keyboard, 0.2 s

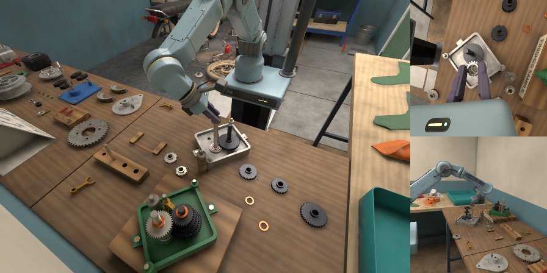R 18 367 426, 64 76 -3, -6 1 -100, 21. Base. Camera 538, -2 72 69, 100 3 0

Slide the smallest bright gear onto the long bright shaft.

> a1 f3 x21
